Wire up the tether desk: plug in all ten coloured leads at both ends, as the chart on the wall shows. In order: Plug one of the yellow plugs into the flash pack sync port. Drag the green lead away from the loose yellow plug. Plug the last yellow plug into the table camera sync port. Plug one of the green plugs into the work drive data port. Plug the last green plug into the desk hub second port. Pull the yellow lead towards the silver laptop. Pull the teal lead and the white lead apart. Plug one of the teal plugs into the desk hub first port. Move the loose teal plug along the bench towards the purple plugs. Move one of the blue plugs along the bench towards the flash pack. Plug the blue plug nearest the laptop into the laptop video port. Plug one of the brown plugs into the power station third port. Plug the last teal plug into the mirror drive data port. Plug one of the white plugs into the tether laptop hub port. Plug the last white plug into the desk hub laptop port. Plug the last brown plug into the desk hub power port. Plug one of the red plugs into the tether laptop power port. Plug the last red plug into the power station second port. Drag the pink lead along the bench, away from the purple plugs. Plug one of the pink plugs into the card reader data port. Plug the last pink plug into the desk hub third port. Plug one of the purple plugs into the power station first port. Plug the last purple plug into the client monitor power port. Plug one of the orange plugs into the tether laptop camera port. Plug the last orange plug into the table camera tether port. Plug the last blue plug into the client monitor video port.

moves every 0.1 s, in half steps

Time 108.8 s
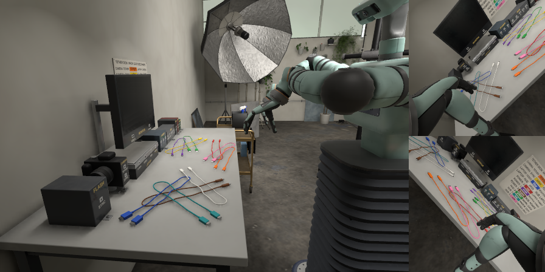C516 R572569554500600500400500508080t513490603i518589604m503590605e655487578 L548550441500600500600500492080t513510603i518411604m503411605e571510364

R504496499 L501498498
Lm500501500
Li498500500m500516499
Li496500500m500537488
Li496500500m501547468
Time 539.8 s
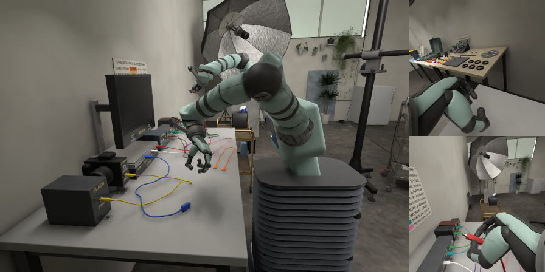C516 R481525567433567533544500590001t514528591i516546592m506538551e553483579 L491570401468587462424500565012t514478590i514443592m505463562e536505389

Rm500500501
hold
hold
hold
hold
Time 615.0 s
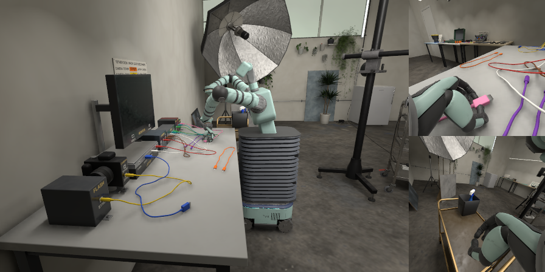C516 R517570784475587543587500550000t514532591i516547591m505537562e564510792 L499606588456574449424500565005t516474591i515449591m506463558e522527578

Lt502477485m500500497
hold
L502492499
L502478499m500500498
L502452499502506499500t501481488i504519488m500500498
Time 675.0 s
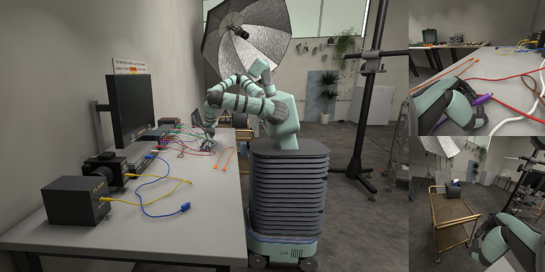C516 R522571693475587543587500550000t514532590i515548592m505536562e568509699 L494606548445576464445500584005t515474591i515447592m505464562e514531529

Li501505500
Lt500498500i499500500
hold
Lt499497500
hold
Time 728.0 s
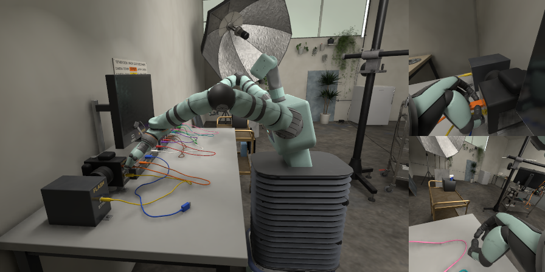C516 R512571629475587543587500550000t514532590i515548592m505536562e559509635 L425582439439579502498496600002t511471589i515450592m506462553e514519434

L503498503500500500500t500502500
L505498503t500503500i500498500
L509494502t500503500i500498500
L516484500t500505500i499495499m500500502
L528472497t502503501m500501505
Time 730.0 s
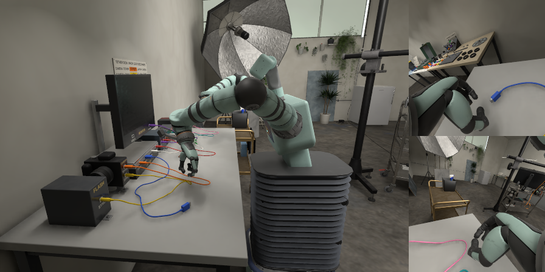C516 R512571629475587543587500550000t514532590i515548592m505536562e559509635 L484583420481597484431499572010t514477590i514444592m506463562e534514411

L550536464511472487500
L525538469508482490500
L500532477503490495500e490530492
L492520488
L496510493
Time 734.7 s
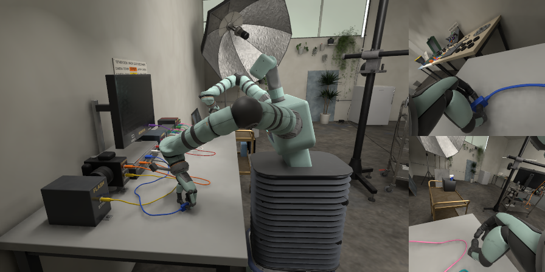C516 R512571629475587543587500550000t514532590i515548592m505536562e559509635 L482604406489599487424500565001t515472590i516453592m506463556e530527407

L507492496500520500500
L509488495500528500500
L509488494502534499500m500500498
L509490494502534499500
L509492494499534498500
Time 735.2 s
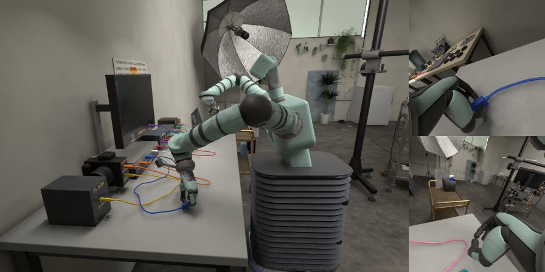C516 R512571629475587543587500550000t514532590i515548592m505536562e559509635 L483602405486599491445499583001t515472590i516453592m506463554e537525403

L507494494499536498500
L507494494502534499500
L508494492502534499500
L508494492499534498500
L506494492499534498500
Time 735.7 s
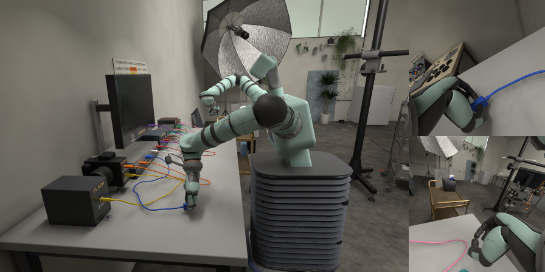C516 R512571629475587543587500550000t514532590i515548592m505536562e559509635 L485602403486599496476500597001t515472591i516453592m506463553e545525398

L506496492501536498500
L506496492500534500500
L506494490500534500500
L506496490499534498500
L504496491499534498500
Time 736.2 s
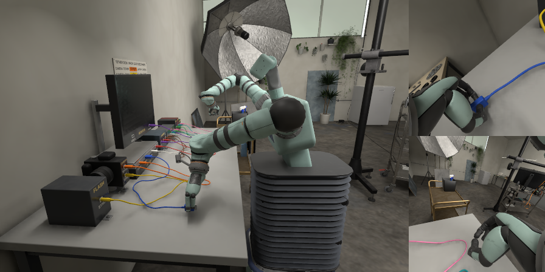C516 R512571629475587543587500550000t514532590i515548592m505536562e559509635 L486601401487599501509500600001t515472591i516453592m506463553e555527393

L502496491499536498500
L501496489500536500500
L501498489500534500500
L501498489498534499500
L501498489498534499500
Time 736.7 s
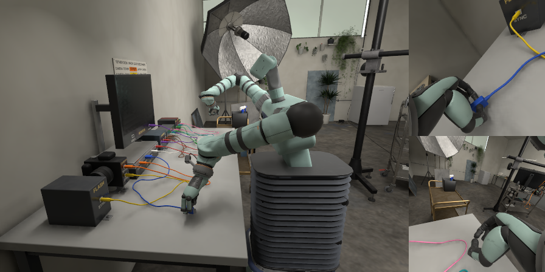C516 R512571629475587543587500550000t514532590i515548592m505536562e559509635 L485602398490599504543501590001t515472591i516453592m506463553e564530390

L501496489498534501500
L501496487498534501500
L501498487498534501500
L501498487500534500500
L501498489500536500500
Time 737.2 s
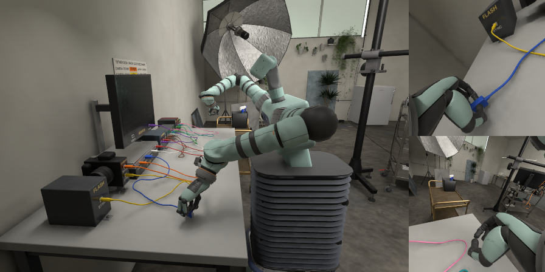C516 R512571629475587543587500550000t514532590i515548592m505536562e559509635 L485602394492600506570501571001t515472590i516453592m506463553e573532388

L501498489498536501500
L499500488498534501500
L497502488500534500500
L497500490500534500500
L497500490500534500500
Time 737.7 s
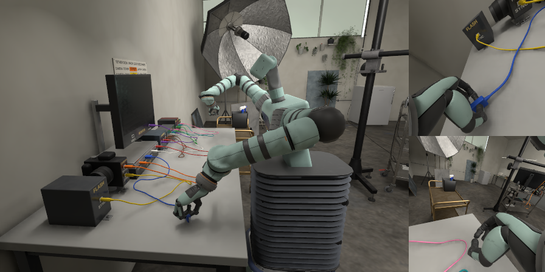C516 R512571629475587543587500550000t514532590i515548592m505536562e559509635 L484603391495600507590502544001t515472590i516453592m506463553e577532388

L495500489498532501500
L495498491498526501500
L498498494500518500500
L499498496500514500500
L499498498498510501500
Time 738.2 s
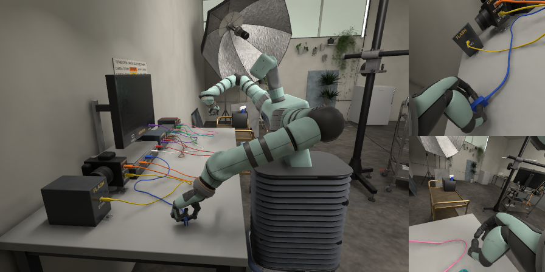C516 R512571629475587543587500550000t514532590i515548592m505536562e559509635 L483604389496600507597502522001t515472590i516453592m506463553e576532388

hold
hold
hold
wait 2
L503496503
hold
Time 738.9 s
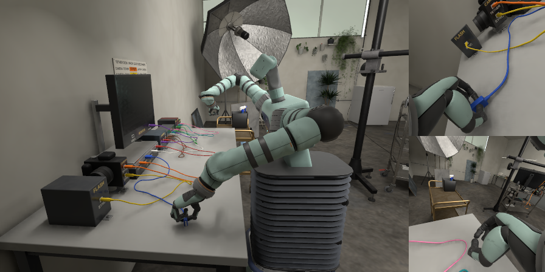C516 R512571629475587543587500550000t514532590i515548592m505536562e559509635 L483604389496600506598502521001t515472591i516453592m506463553e576532388

hold
hold
Lt502487493i503513492
Lt501500500i500501500
Lt500501500i500499500
Lt500502500i500498500
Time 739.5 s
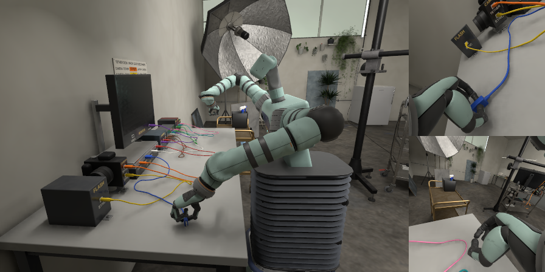C516 R512571629475587543587500550000t514532590i515548592m505536562e559509635 L483604389496600506598502521003t515473591i515452593m506463553e576532388

Lt499502500i500498500
Lt500503500i500497500
Lt499508501i499491499m500500503
Lt499509500i499489499m500500505
Lt499505499i499491499m500501506
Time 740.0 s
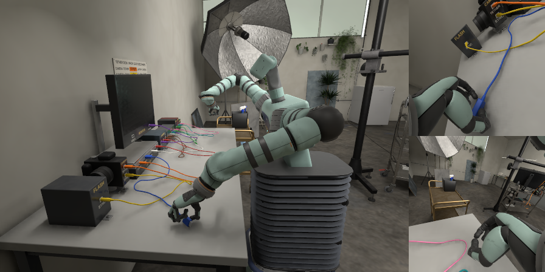C516 R512571629475587543587500550000t514532590i515548592m505536562e559509635 L483604389496600506598502521016t514482591i514442592m506463557e576532388

Lm500500505
Lm499500504
hold
Lm500500502
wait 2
L494496500
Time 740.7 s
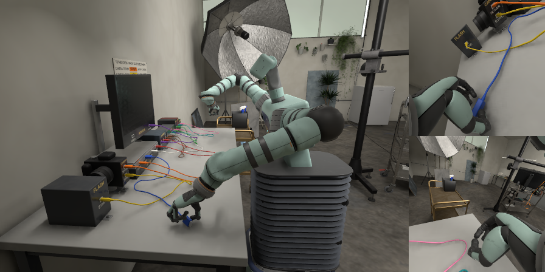C516 R512571629475587543587500550000t514532590i515548592m505536562e559509635 L483604389496600506598502521018t514482590i514439592m505464562e576532388

L487496499
L489494497
L489494499
L489492499
L489490497500500500500
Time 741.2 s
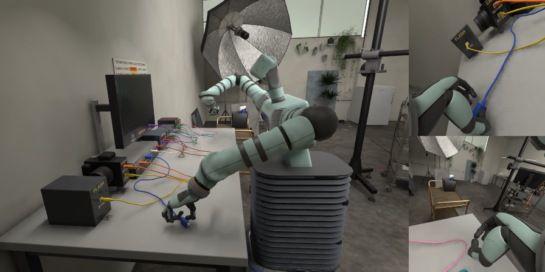C516 R512571629475587543587500550000t514532590i515548592m505536562e559509635 L479603388497600506598502520018t514482590i514439592m505464562e572531389

L489488499
L489486499
L491482498
L496478499500498500500
L500478500502492499500
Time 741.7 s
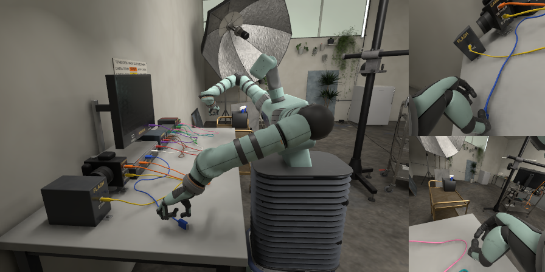C516 R512571629475587543587500550000t514532590i515548592m505536562e559509635 L476600388497600507598502521018t514482590i514439592m505464562e570531389

L502480499504486501500
L508480498504478501500
L515480494504472501500
L521482492504472501500
L523488492506472500500
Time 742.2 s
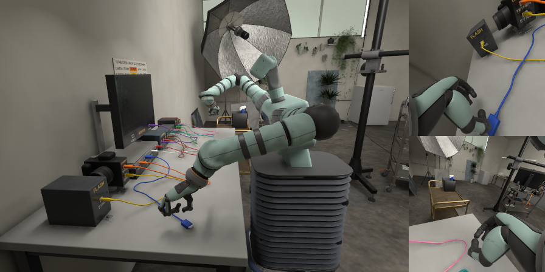C516 R512571629475587543587500550000t514532590i515548592m505536562e559509635 L478596386494599510591501541018t514482590i514439592m505464562e574531388

L519490493504478501500
L513492494502484501500
L508494498
L504496501500498500500
hold
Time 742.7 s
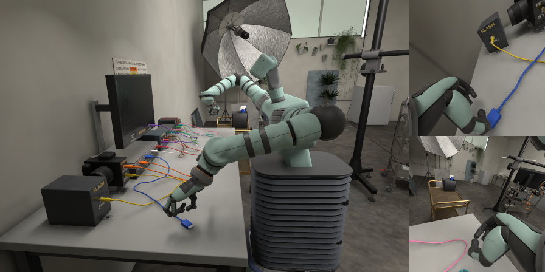C516 R512571629475587543587500550000t514532590i515548592m505536562e559509635 L481595385492599512585500553018t514482590i514439592m505464562e577531388

hold
L505496503502492501500
L506494507502484501500
L509494510502476501500
L509494512505468505500
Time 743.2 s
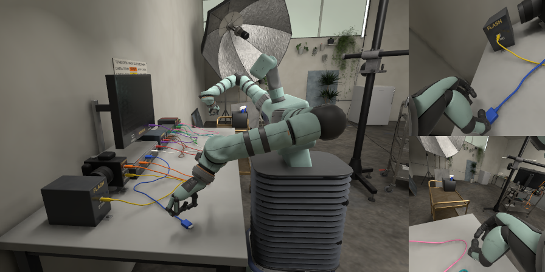C516 R512571629475587543587500550000t514532590i515548592m505536562e559509635 L482594386489599513576500565018t514482590i514439592m505464562e577531388

L509492510503466505500
L509492510503466505500
L509494512503464505500
L509494512503464505500
L509494512503466505500
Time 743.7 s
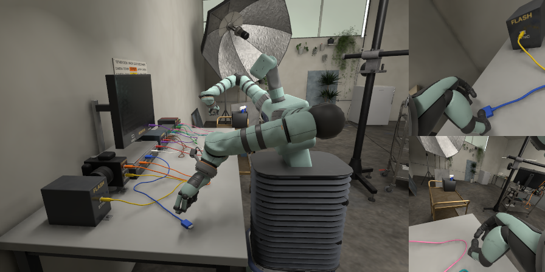C516 R512571629475587543587500550000t514532590i515548592m505536562e559509635 L484593389479597511550500587018t514482590i514439592m505464562e576530389

L509494512503466505500
L508494512503466505500
L508494512502466506500
L509494512501466504500
L509494512502466506500
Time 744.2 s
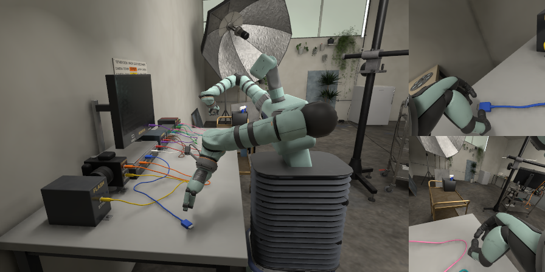C516 R512571629475587543587500550000t514532590i515548592m505536562e559509635 L486592392471596505518500598018t514482590i514439592m505464562e572529389

L509494512502464506500
L509494512500464506500
L509494512500466506500
L508494514499466504500
L508494514499466504500
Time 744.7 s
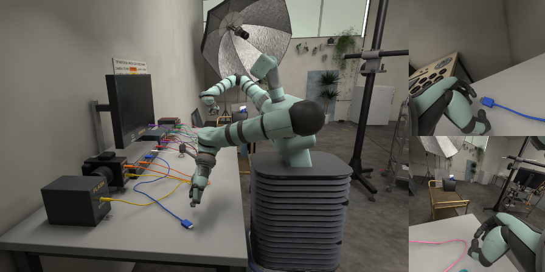C516 R512571629475587543587500550000t514532590i515548592m505536562e559509635 L488591395465594495484500599018t514482590i514439592m505464562e565528390

L508494512500466506500
L508494512497464505500
L509494512497464505500
L508494512497466505500
L508494512497466505500
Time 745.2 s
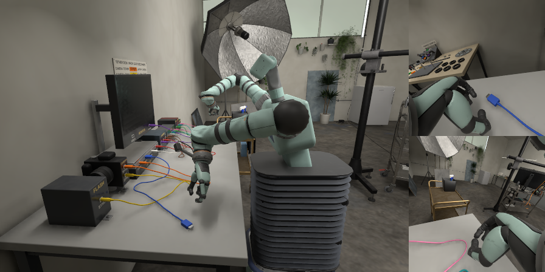C516 R512571629475587543587500550000t514532590i515548592m505536562e559509635 L489590398464591481452500588018t514482590i514439592m505464562e556528392

L508494512497464505500e459492517
L508494512495464505500
L508492512495466505500
L508494512495466503500
L508494512495466503500
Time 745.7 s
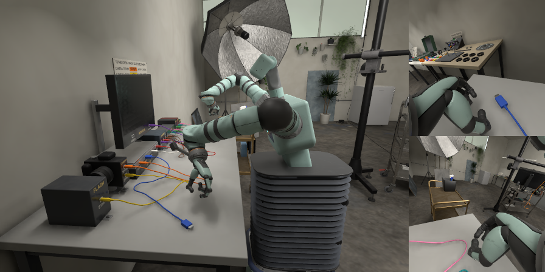C516 R512571629475587543587500550000t514532590i515548592m505536562e559509635 L491590401469588465425500567018t514482590i514439592m505464562e547527396

L508494512495466503500
L506494513495464503500e464490522
L506494513495464503500e465488524
L507494511495466503500e469490523
L507496511494466502500e469492523
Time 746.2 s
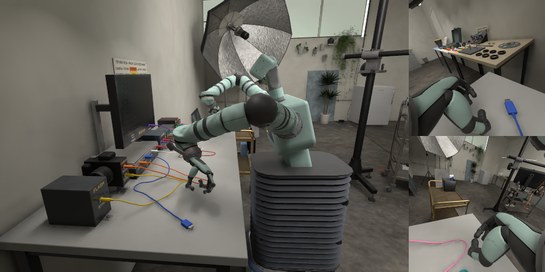C516 R512571629475587543587500550000t514532590i515548592m505536562e559509635 L493589403480585452407500538018t514482590i514439592m505464562e539525402

L505494511494466502500e469494523
L505494511494466502500e472500520
L508494512494464502500e474500519
L506494513494464502500e473498522
L505492511494466500500
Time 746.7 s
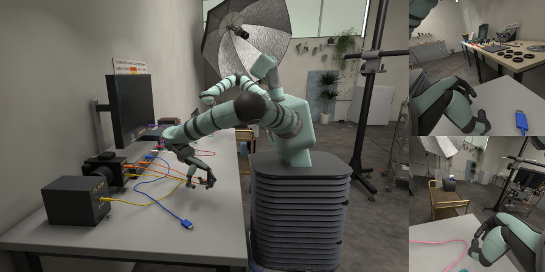C516 R512571629475587543587500550000t514532590i515548592m505536562e559509635 L494588406497582443400500504018t514482590i514439592m505464562e532523407

L506494509494466500500
L506494509494466500500
L505494511494466500500
L505496511494466500500
L507496511496466499500
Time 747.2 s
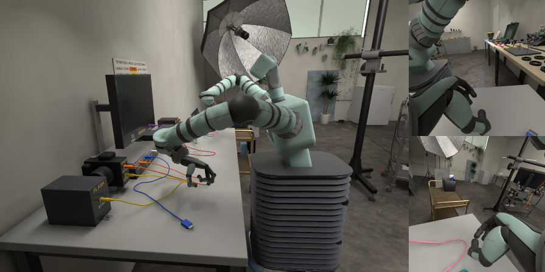C516 R512571629475587543587500550000t514532590i515548592m505536562e559509635 L496587409518578440404500471018t514482590i514439592m505464562e528525410

L506494509496472499500
L505494505496482499500e489496513
L503496503498490499500
hold
hold
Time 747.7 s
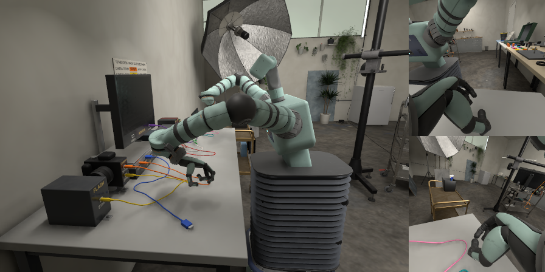C516 R512571629475587543587500550000t514532590i515548592m505536562e559509635 L497587410526577441409500459018t514482590i514439592m505464562e527525411

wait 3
L504496499
hold
hold
B501501500
B505508500
B512521500
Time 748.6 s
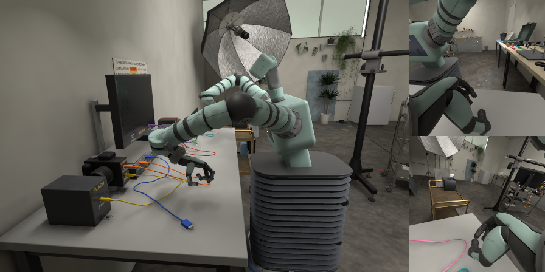C516 R511571628475587542587501550000t514532590i515548592m505536562e558509634 L496585409526576441409499460018t514482590i514439592m505464562e526525410

L498504492 B519533500
B523540500
B523539501
B519532501
B512519500
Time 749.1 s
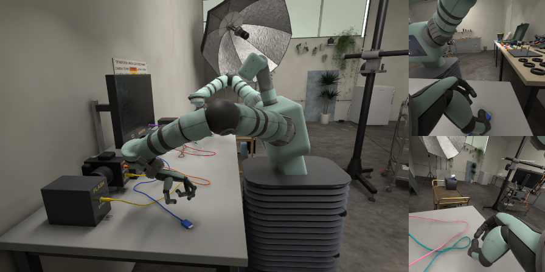C516 R496570607476587544587499550000t514532590i515548592m505536562e545509616 L481588388526577442409501459018t514482590i514439592m505464562e513525392

hold
hold
hold
hold
hold
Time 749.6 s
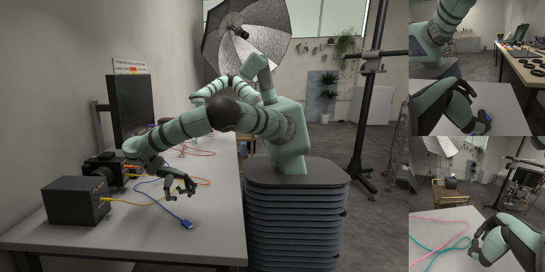C516 R497571608475587543587500550000t514532590i515548592m505536562e543509615 L482586389526577441409500459018t514482590i514439592m505464562e512525390

hold
hold
hold
hold
hold
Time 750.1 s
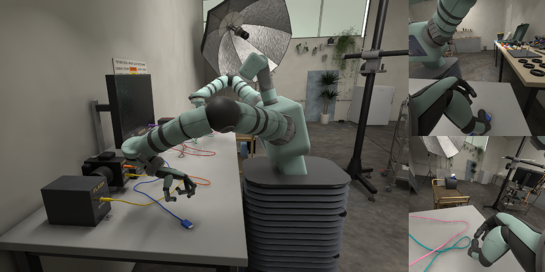C516 R496571608475587543587500550000t514532590i515548592m505536562e543509614 L482586389526577441409500459018t514482590i514439592m505464562e512525390

L499504502500494500500
L495510505498486499500
L492514508495478497500
L491518513495472497500
L490520511496470499500
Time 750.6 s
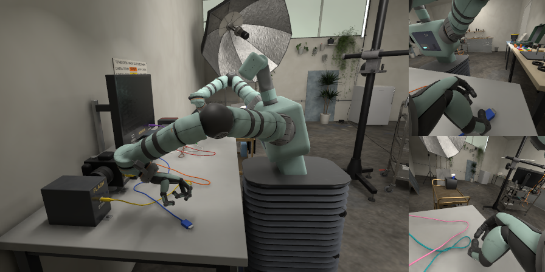C516 R496571608475587543587500550000t514532590i515548592m505536562e543509614 L480591391539574445418500443018t514482590i514439592m505464562e508529392

L490520511496472499500
L494514510497478497500
L495508505498484499500e482514517
L499504502498490501500e487506514
L501502502500496500500
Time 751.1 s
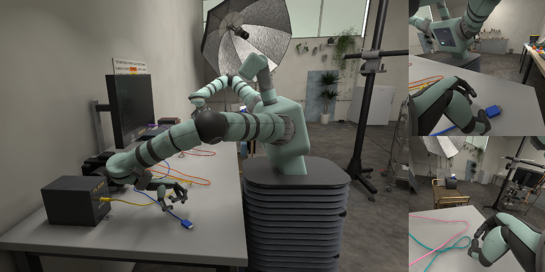C516 R496571608475587543587500550000t514532590i515548592m505536562e543509615 L478594393549572450429500430018t514482590i514439592m505464562e504534395

L502500501500498500500
L502498501
hold
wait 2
L511506495
L517516487
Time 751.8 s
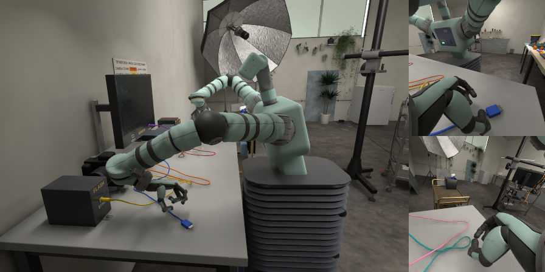C516 R496571608475587543587500550000t514532590i515548592m505536562e543509615 L479595393549572451429500429018t514482590i514439592m505464562e504535395

L524522481
L525526479
L524524481
L519520487
L512518492
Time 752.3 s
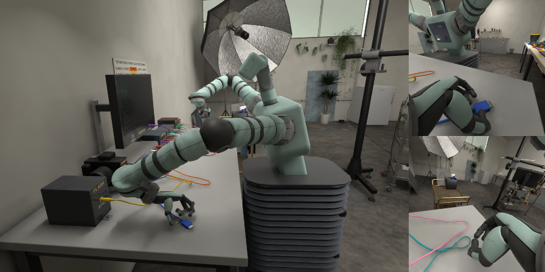C516 R496571608475587543587500550000t514532590i515548592m505536562e543509615 L484603387549572451429500429018t514482590i514439592m505464562e508538390

L506518498
L502512501
L501504502
L502500499
hold
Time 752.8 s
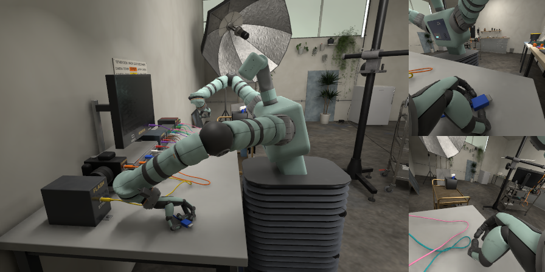C516 R496571608475587543587500550000t514532590i515548592m505536562e543509614 L484606387549572451429500429018t514482590i514439591m505464562e507540390

hold
hold
Lt500498500i500503500
Lt500495500i500505500
hold
Li500505500
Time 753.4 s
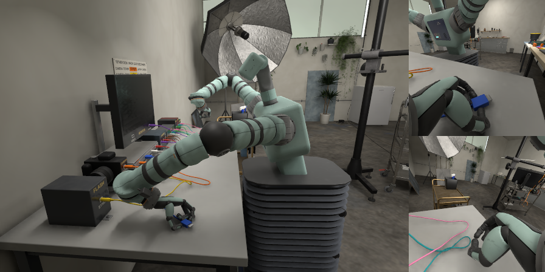C516 R496571608475587543587500550000t514532590i515548592m505536562e543509614 L484606387549572451429500429012t514478590i514443591m505464562e507541390

Li501505500
Lt501498500i501505500
Lt500502500i500501500
Lt501491497i502510495m500500499
Lt502482492i504518489m500500497
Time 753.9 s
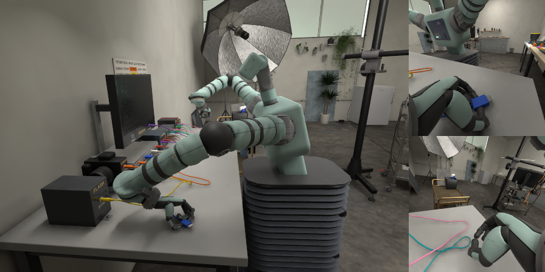C516 R496571608475587543587500550000t514532590i515548592m505536562e543509614 L484606387549572451429500429009t514477590i515447591m506464562e507541390

Lt503476487i505522484
Lm500500497
Lt503476486m500500497
Li505523484
Lm500500497
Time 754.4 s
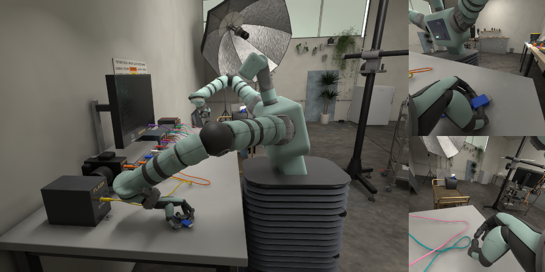C516 R496571608475587543587500550000t514532590i515548592m505536562e543509614 L484606387549572451429500429007t515476591i515447592m506463557e507541390

hold
L502496501
L504484501t503476485m500500498
L504466501501504502500
L503440503501516502500
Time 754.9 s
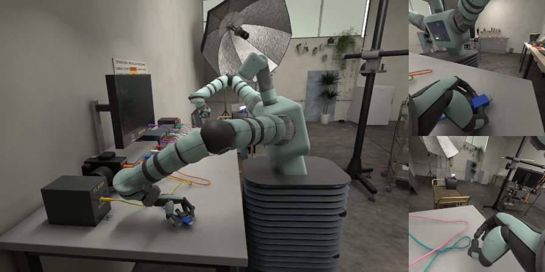C516 R496571608475587543587500550000t514532590i515548592m505536562e543509614 L484603387548572450428500430007t515475591i515447592m506463554e508538389

L503422510500526500500m500499499
L501424518500532500500
L497438528500534500500
L492452539502536499500
L488462547502536499500
